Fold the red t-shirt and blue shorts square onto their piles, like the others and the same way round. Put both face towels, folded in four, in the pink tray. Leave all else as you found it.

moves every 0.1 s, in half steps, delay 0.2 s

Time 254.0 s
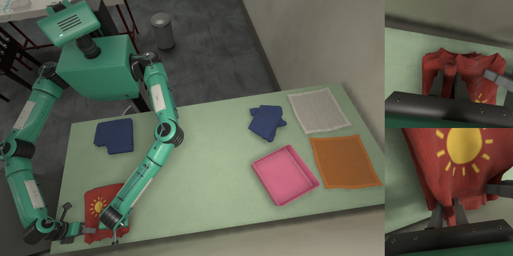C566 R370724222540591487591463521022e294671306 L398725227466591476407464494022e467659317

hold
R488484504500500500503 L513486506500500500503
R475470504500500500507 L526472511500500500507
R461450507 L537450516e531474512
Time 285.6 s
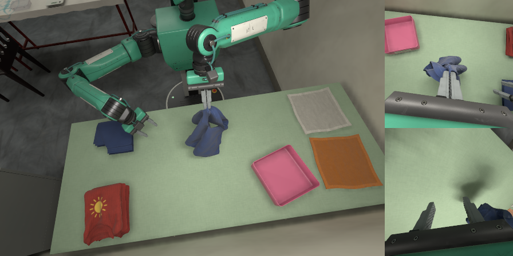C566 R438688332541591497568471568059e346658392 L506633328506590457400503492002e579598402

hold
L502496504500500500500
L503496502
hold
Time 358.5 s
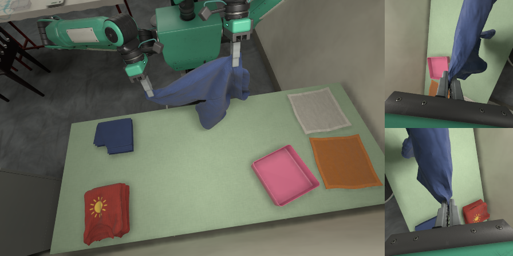C566 R455631344520590461506459409003e363606401 L529608353506589455488546588004e594583435

R499542546509498491500 L489490544
R498542545509498494500 L489490544504500501500
R498534538509500494500 L491490538
R498524528506500495500 L495492528
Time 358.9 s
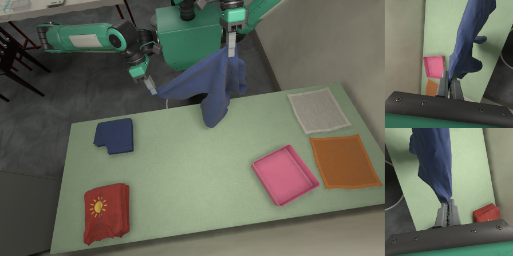C566 R455640353526590466505464407003e356612402 L526607362506590457488543589004e595583436

R500514514 L499494516
R499504504
hold
hold
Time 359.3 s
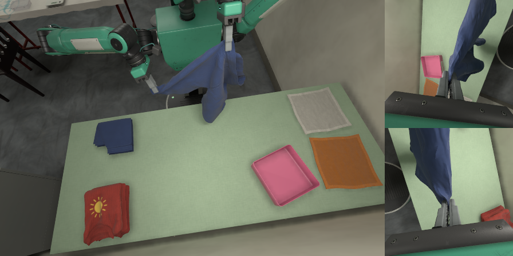C566 R455644357529591469504467406003e353616404 L524606367506591458488542590004e595583438

hold
hold
hold
hold
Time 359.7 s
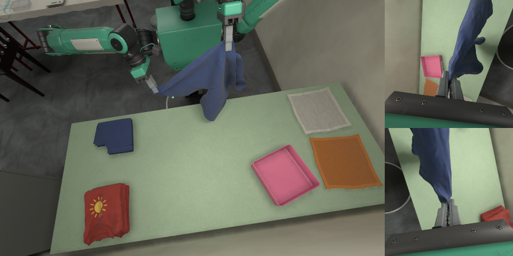C566 R455644357529591470504467406003e353616404 L524606367506591458488542590004e595583438

hold
hold
hold
hold
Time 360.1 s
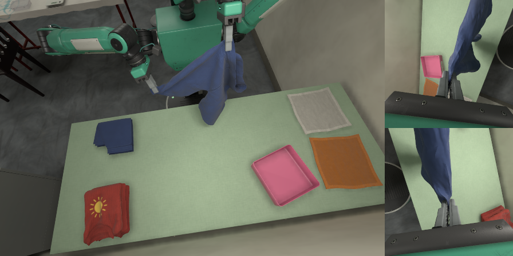C566 R455644357529591470504467406003e353616404 L524606367506591458488542590004e595583438

hold
hold
hold
hold
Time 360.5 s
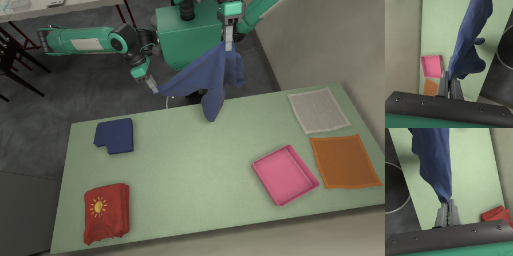C566 R455644357529591470504467406003e353616404 L524606367506591458488542590004e595583438

hold
hold
hold
hold
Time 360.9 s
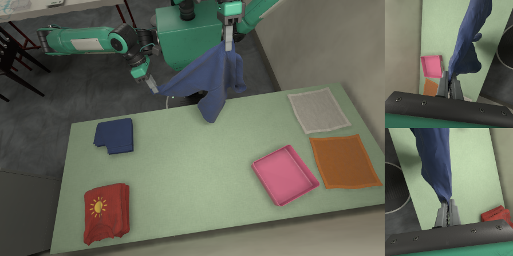C566 R455644357529591470504467406003e353616404 L524606367506591458488542590004e595583438

hold
hold
hold
hold
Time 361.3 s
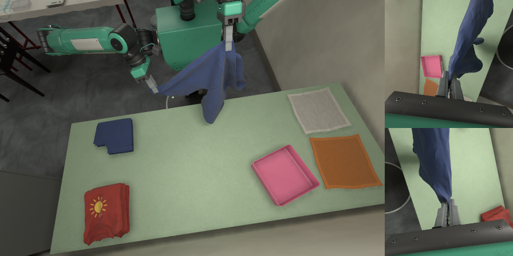C566 R455644357529591470504467406003e353616404 L524606367506591458488542590004e595583438

hold
hold
hold
hold
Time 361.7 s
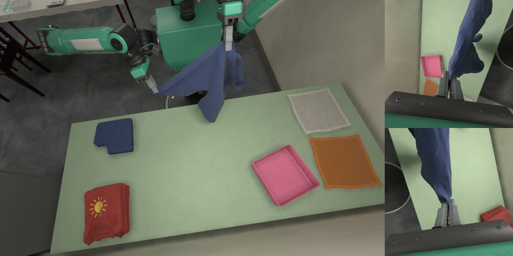C566 R455644357529591470504467406003e353616404 L524606367506591458488542590004e595583438

hold
hold
hold
hold
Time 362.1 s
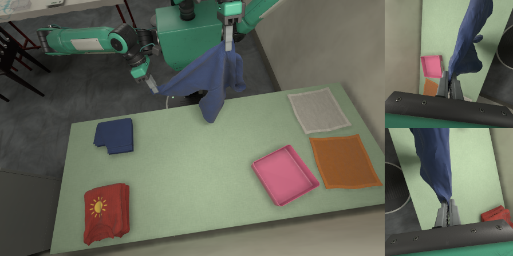C566 R455644357529591470504467406003e353616404 L524606367506591458488542590004e595583438

hold
hold
hold
hold
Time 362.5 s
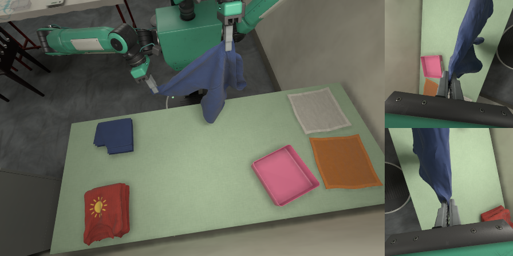C566 R455644357529591470504467406003e353616404 L524606367506591458488542590004e595583438

hold
hold
hold
hold
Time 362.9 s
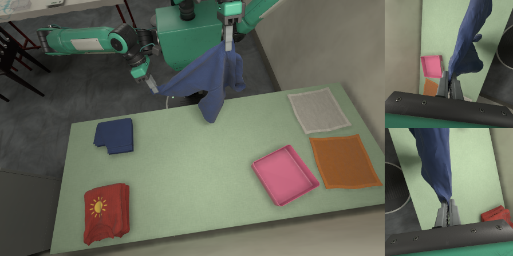C566 R455644357529591470504467406003e353616404 L524606367506591458488542590004e595583438

hold
hold
hold
hold
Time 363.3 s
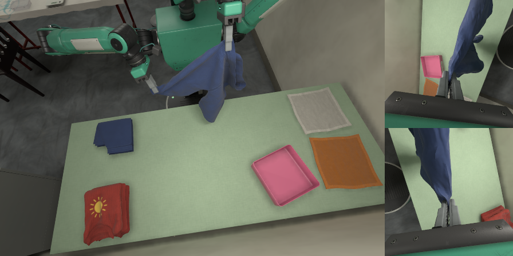C566 R455644357529591470504467406003e353616404 L524606367506591458488542590004e595583438

hold
hold
hold
hold
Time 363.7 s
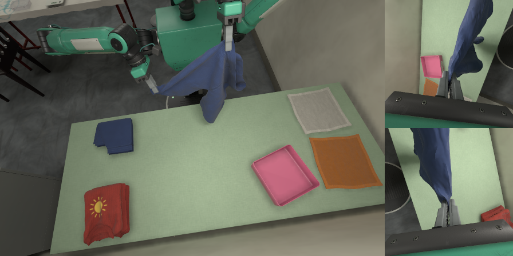C566 R455644357529591470504467406003e353616404 L524606367506591458488542590004e595583438

hold
hold
hold
hold
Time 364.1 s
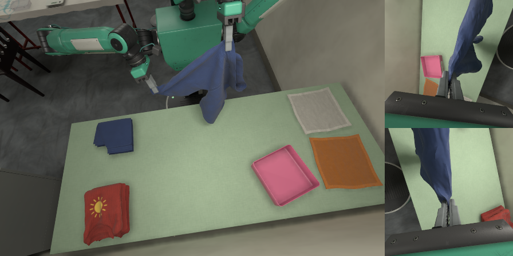C566 R455644357529591470504467406003e353616404 L524606367506591458488542590004e595583438

hold
hold
hold
hold
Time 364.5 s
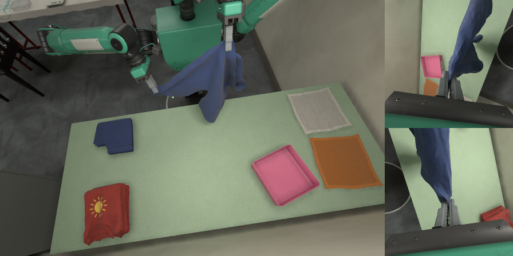C566 R455644357529591470504467406003e353616404 L524606367506591458488542590004e595583438

hold
hold
hold
hold
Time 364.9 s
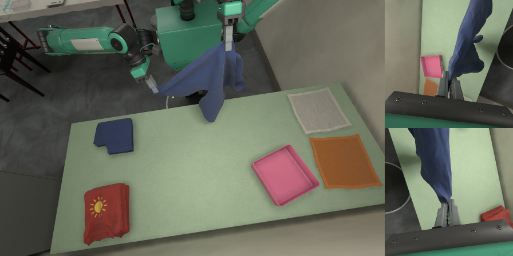C566 R455644357529591470504467406003e353616404 L524606367506591458488542590004e595583438

hold
hold
R499512502500500503500 L503512502502500501500
R499528502501500506500e501500498 L503532502
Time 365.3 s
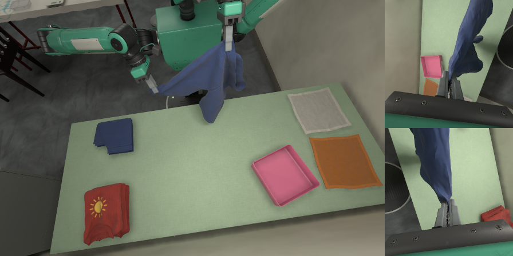C566 R455644357529591470504467406003e353616404 L524606367506591458488542590004e595583438

R498544499501500506500e501504496 L504552501504500501500
R498554499503500507500 L504566501506500502500
R497556500503500507500 L504570501506500502500e516516487
R497554498504500508500 L504568498506500502500e514516488
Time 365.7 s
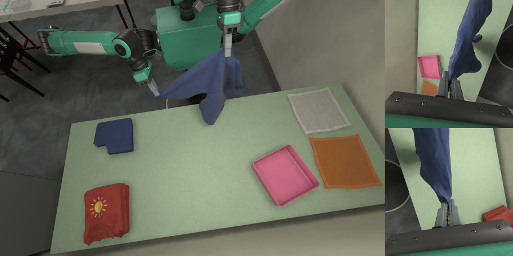C566 R454651357527591470504468405003e353616403 L524614367505592461488540591004e597584436

R497546493505498506500 L505558493506500502500e511516481
R500542483507498505500 L506556485506500502500e508518471
R501538467507498505500 L507554469506500502500e502518465
R501536454507498505500 L507552456507500500500e498520462
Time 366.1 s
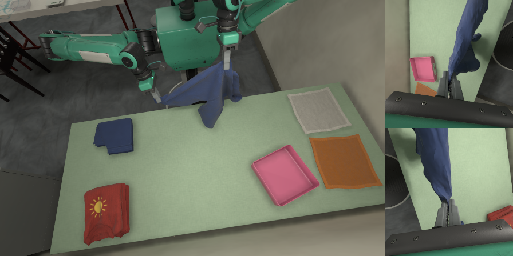C566 R454662356524594474507471404003e353619401 L525628365504593465487536593004e600588433

R499534446507498505500 L507548449507500500500e492522455
R500532441507500505500 L507546444506500502500e492524453
R500530437508500506500 L508546440506500502500e490526451
R500530437507498505500 L508544440506500502500e487526452
